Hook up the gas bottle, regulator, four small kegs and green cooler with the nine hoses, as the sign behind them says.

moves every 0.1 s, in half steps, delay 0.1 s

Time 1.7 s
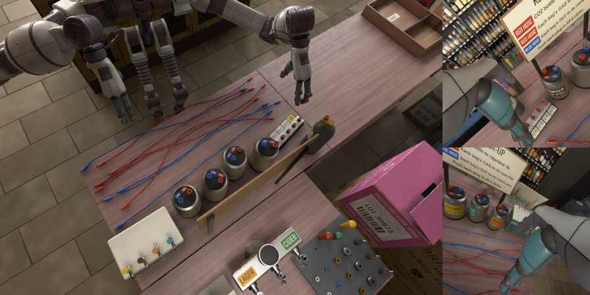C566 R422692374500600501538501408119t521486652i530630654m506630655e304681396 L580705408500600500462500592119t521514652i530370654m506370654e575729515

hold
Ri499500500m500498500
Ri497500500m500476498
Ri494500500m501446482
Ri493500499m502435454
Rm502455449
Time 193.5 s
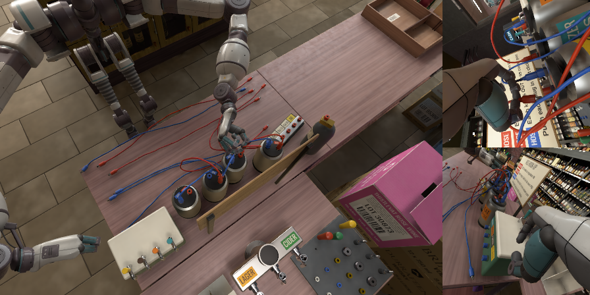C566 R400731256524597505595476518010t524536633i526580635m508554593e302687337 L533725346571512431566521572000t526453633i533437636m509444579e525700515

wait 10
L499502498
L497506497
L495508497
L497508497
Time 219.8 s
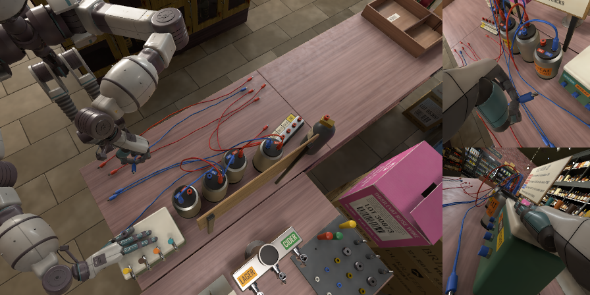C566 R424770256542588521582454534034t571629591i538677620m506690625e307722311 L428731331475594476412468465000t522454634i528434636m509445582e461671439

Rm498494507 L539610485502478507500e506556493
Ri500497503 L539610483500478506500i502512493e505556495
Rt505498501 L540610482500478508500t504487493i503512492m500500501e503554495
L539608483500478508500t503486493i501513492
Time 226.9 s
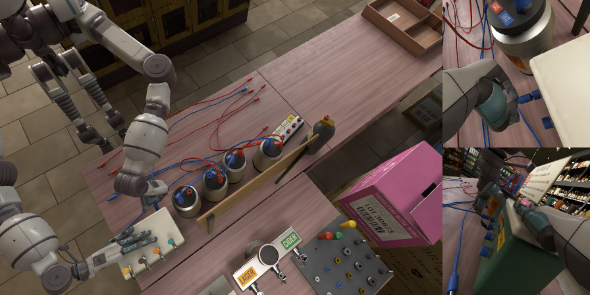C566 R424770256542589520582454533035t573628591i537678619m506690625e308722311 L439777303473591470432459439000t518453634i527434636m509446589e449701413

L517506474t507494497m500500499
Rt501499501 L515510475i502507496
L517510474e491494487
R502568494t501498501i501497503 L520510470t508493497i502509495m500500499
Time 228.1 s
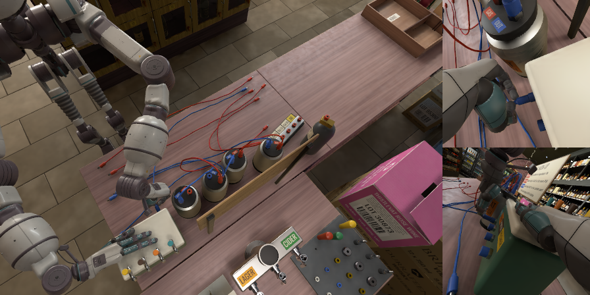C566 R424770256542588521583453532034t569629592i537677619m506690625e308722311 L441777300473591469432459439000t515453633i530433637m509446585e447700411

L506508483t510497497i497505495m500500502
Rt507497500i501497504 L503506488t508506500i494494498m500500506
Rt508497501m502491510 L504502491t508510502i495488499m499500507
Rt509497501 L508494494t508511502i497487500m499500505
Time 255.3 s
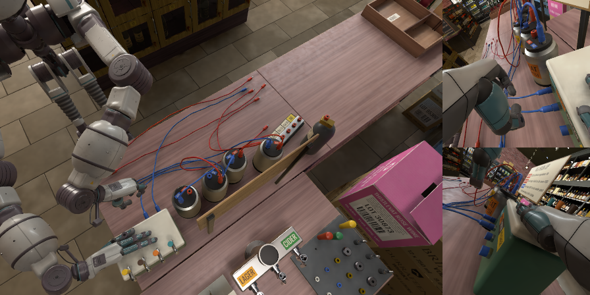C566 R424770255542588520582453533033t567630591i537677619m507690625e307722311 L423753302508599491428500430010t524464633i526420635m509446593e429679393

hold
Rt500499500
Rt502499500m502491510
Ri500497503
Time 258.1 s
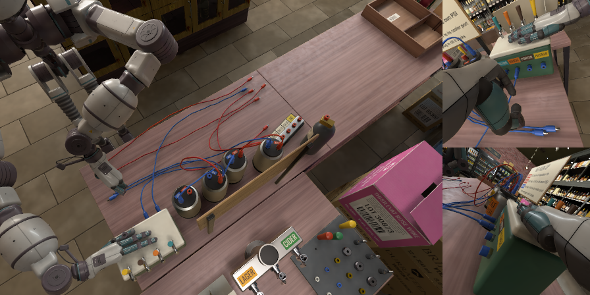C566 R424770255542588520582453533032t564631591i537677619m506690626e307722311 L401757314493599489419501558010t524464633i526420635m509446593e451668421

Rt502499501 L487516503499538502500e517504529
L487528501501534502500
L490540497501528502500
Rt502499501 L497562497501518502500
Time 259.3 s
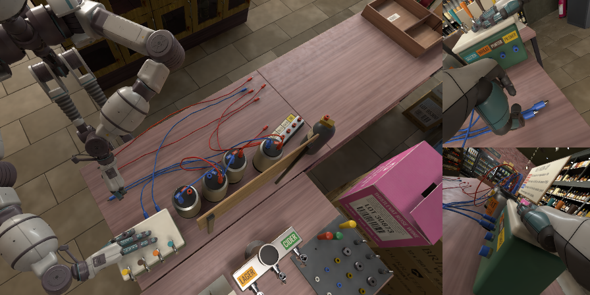C566 R424770255542588520582453533032t565630591i538677619m506690626e307722311 L397779317490599492442501581010t524464633i526420635m509446593e456682425

hold
L501514490t500502500i500498500
L494524484
Rt503499500i500497503 L483536477e486518474
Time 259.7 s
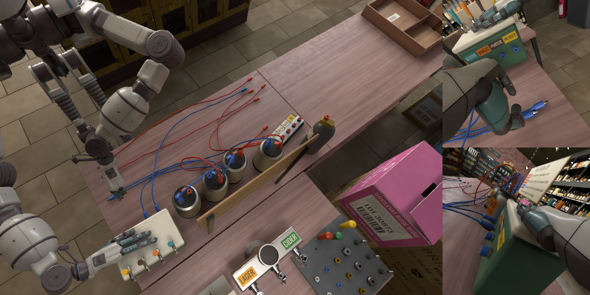C566 R424770255542588520582453533032t564630591i538677620m506689626e306722311 L396779317490599492442501581011t524464633i526419635m509446593e456682425

L471548470e479522461
L465554466499500502500e473530454
L465560466
Rt502499501 L474552473499498502500
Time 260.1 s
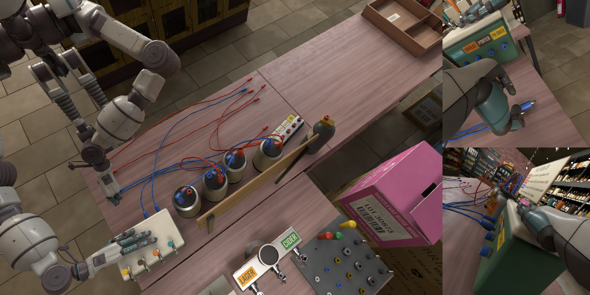C566 R424770255542588520582453533032t565631591i538677619m506690626e307722311 L389788312489599492442500581013t524465633i526418636m509446593e452687418

L486546482
L497538489
Rt502499501 L503534490e497512495
L507526487
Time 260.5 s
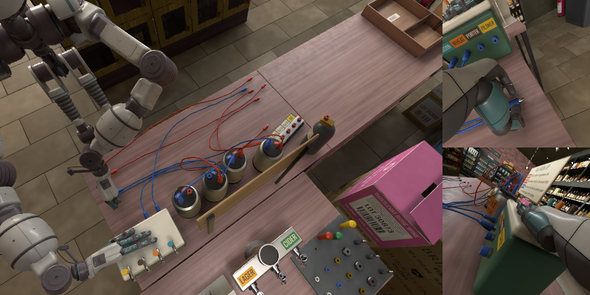C566 R424770255542588520582453533032t565631591i537677619m506690626e306722311 L386795310489599491441500581013t524465633i526418636m509446593e449694413

Rm502491509 L512518485502496501500
L521512476502492501500
Rt502499501 L528508466502488501500
L533508459502486501500e488502484
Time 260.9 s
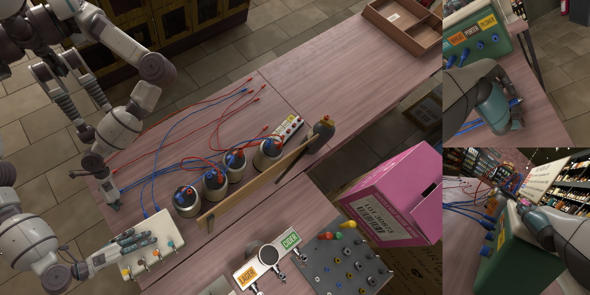C566 R424770255542588520582453533032t566630591i537677619m506689626e306722311 L388797307489599491438500578013t524465633i526418636m509446593e448695412

Ri501497504 L534508457500484500500e488500484
Rt500499501 L534508465500486500500
Rt500499501 L533510484500488500500
Ri501497503 L534508496500490500500
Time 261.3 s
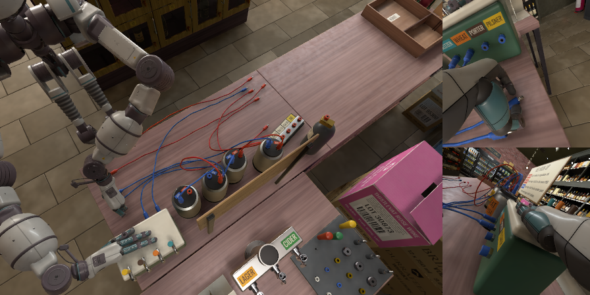C566 R424770255542588520582453533033t566630591i537677620m506689626e306722311 L394797301490599490430500572013t524465633i526418636m509446593e446696409

Rt502498501i501498503 L532508504500492500500
L530508506502494501500
Rt503499501i501498502 L523508506502496501500e508494510
Rt503499501 L516508502
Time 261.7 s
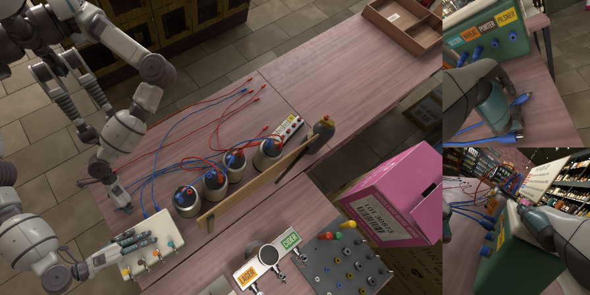C566 R424770255542588520582453533033t564630591i538678620m507690625e307722311 L400797303490599489426500568013t524465633i526418636m509446593e448697412

Ri500497504 L509508496500498500500
Rt501499500i500498502
Rm502492510
Ri500499500
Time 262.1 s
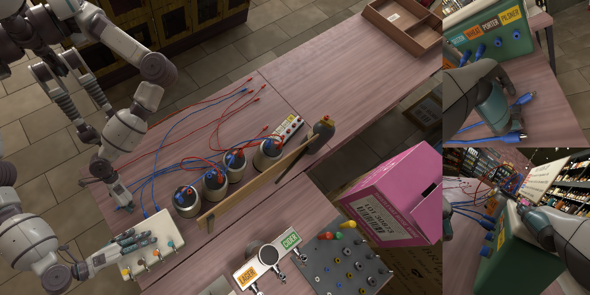C566 R424770255542588520582453533033t565630591i538678620m506689626e307722311 L401797304490599489426500567013t524465633i526418636m509446593e449696413

Rt502499501m501492509
Ri500497502
Ri500497503
Ri500496504
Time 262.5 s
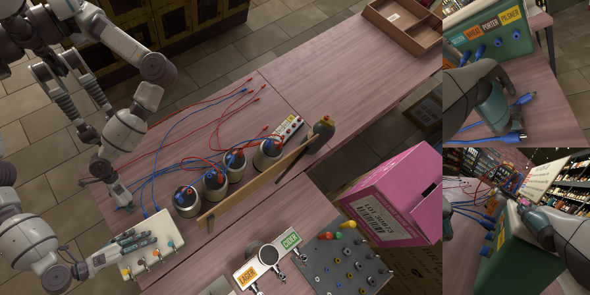C566 R424770255542588520582453533032t564631591i538677619m507690626e307722311 L401797304491599489426500567013t524465633i526418636m509446593e449696413

Ri500498502m501492508 Lt500498500i500502500
Ri500498503 L505508495502498501500t500495500i501505500
Rm501493507 L505510497502494501500i501505500
Rm501491509 L507510498502494501500i501505500
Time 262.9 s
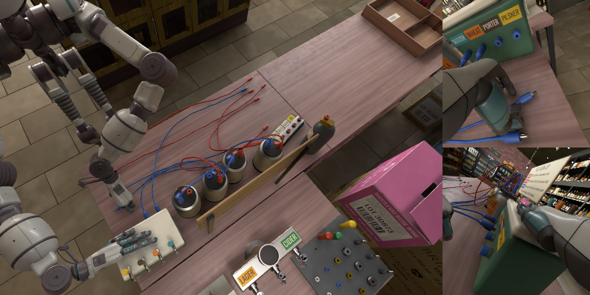C566 R424770255542589520582454533033t564631591i538677619m506690625e307722311 L401797304491599489425500566008t524462633i526421636m509446593e449696413

Ri500497504 L505512497502494501500i500505500
L505510495t500499500i500505500
L503508495t499497500i500505500
L503504495t500496500i501505500
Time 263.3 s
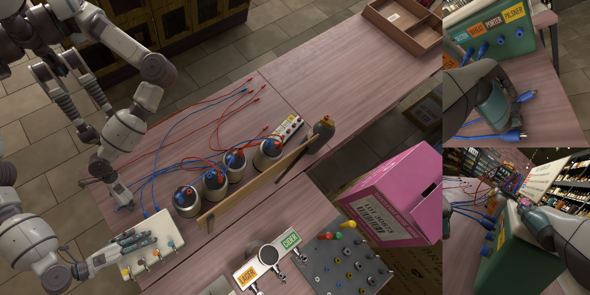C566 R424770255542588520582453533033t564631591i538678619m506690625e307722311 L402797305491599489423500563003t524460633i527428636m509446593e449696413

Ri499497504m501491510 L504496493t500496500i501505500
L506484493502500501500t500496500i500505500e503480503
Ri500498502 L505470495t500496500i500505500e505470505
Ri500495504 L509454498t500496500i501505499e506462510
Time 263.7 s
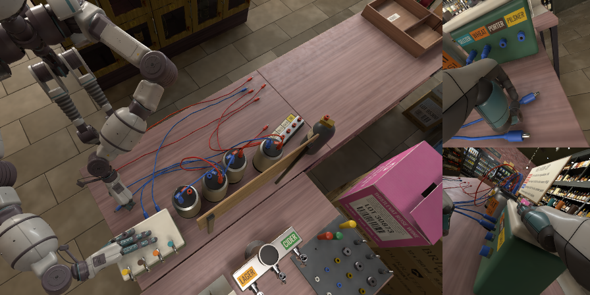C566 R424770255542588520582453533033t564631591i537678620m506690626e307722311 L402794305491599489423500563000t524455634i528434636m509446593e449695413

Rt503499501i500496504 L510442501t500495500i501504499e510458517
Ri500497503 L510450501t500495500e511464520
L508468500t500499499i500499499e509476515
Rt500499500m502491509 L508484494t501498498i500500498m500500498
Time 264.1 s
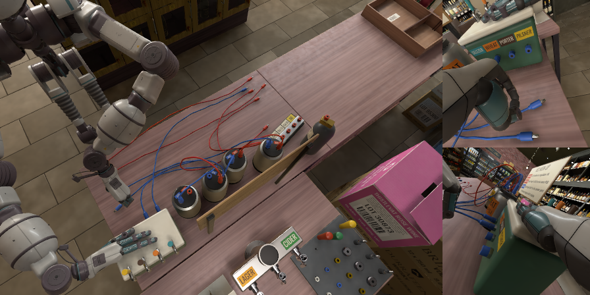C566 R424770256542588520582453533033t567630591i537677619m506690626e307722311 L403782307491599489423500564000t524452634i528436636m509446593e451687416

Rt500499501 Li500501498m500500497
Rt502498501m502490509 Li500502499m500500496
Rt503498501 Lt500498499m500500496
Rt503499501i500497504 Lm500500496
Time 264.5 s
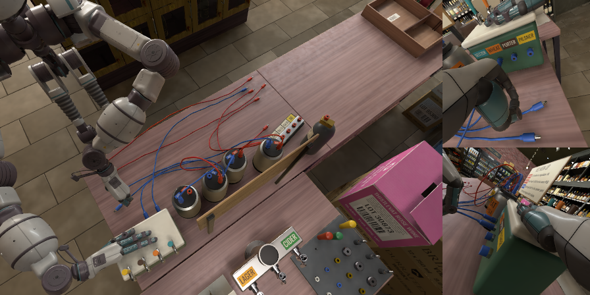C566 R424770255542588520582453533032t564630591i538677619m506690625e307722311 L403780307491599489423500564000t524452633i528435635m509446589e452685417

Rt503499501m501489511
Rm501490510
Lm500500499
Rm502490510 L504510493
Rt502499500m502490511 Lt500499499
hold
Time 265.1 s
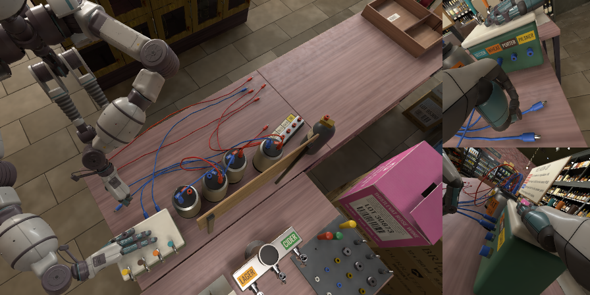C566 R424770256542588520582453533032t565630591i537677619m506689625e307722311 L403780307491599489423500564000t524452633i528435635m509446586e451685417

Rm501489512
Rm501490511 L503510490t500500499i500499500
L503516490501500502500t500505500i499493500m500500503
Rt502499501 L501522490503500503500t500510501i498487500m500501505
Rm501490510 L499530489505498505500t500511500i498487500
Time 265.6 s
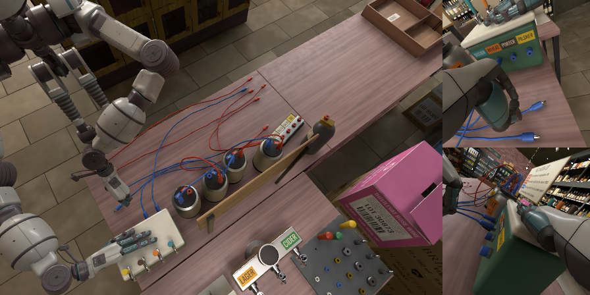C566 R424770255542588520582453533032t564631591i538677620m507689626e307722311 L403780307491599490423500564000t524453633i528433635m509446586e451686417

Ri500497503 L497534487505498505500t500507500m500500503
Rt502499501 L497538487505498505500m500499503
L499534487505498505500e494512490
L501526488e492504490
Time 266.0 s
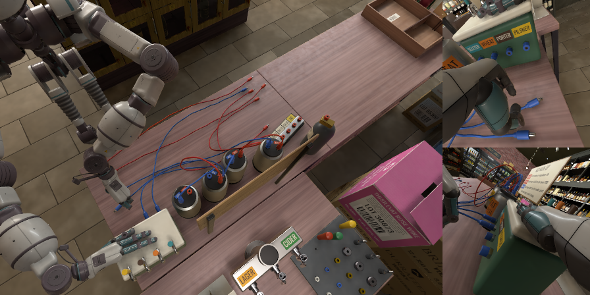C566 R424770255543588520582453533032t565631591i538677620m506689626e306722311 L401786306487599493422495562010t524464633i526420635m509446592e450690414

Rt502499501 L501518490e494502492
Ri500497503 L502512492501500502500e500502500
Rt502498501m501491509
Rt500499501
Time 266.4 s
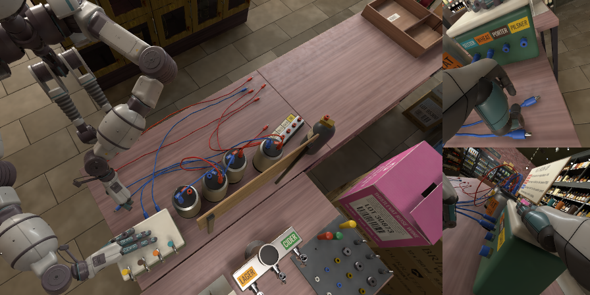C566 R424770256543588520582453533032t567630591i537677619m506689626e307722311 L401788306486599493422493562010t524464633i526420635m509446593e450690414

Rt500500501
Rt500500501 L503510490
Rt500500501 L503516490
Rt502498501 L504524491
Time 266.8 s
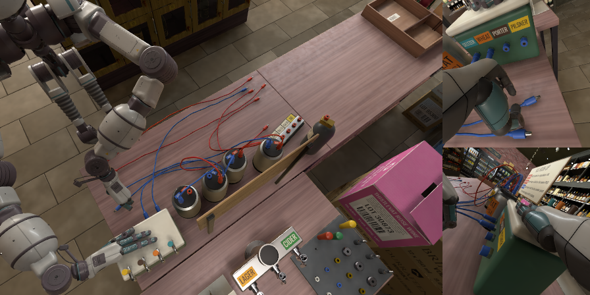C566 R424770256543588520582453533032t567630591i537677619m506689626e306722311 L401788306486599493422493562010t524464633i526420635m509446593e450690414

L506530493
Rt502498501 L504534493
Rt501499501 L504536493501500498500
L504532493
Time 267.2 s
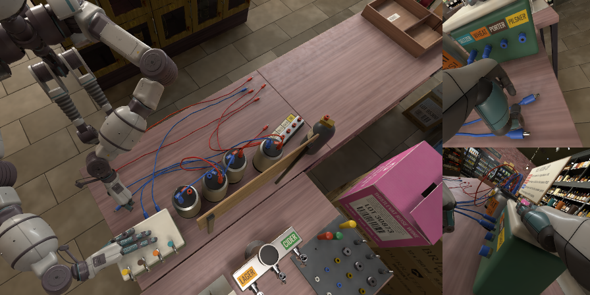C566 R424770255542588520582453533033t566630591i538677619m507689626e307722311 L401793305486599494422493562010t524464633i526420635m509446593e449694413

Rt501500500 L504528493
L504524493
L504520493e499500498
Rt502499501i500497504
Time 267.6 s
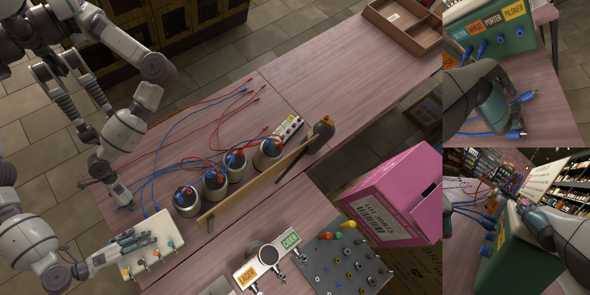C566 R424770256542588520582453533032t566630591i538677619m506689626e307722311 L401796305487599493422494562010t524464633i526420635m509446593e449696413

hold
Rt502498501
Rt503498501i500497503
Rt503498501 L504510493
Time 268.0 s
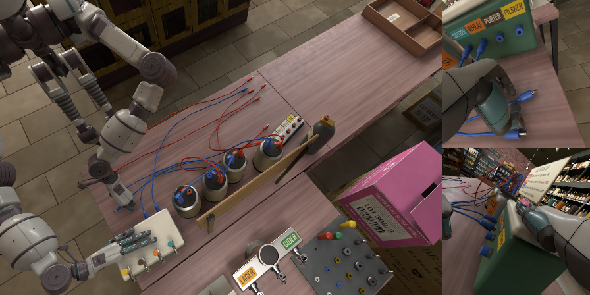C566 R424770256543588520582453533032t567630591i538677620m506689626e306722311 L401797305487599493422494562010t524464633i526420635m509446593e449696412

Rt502499501 Lt500496500i500503500
Rm501492509 Lt500495500i500505500
Rt501499501
Rt502499501 Li500505500
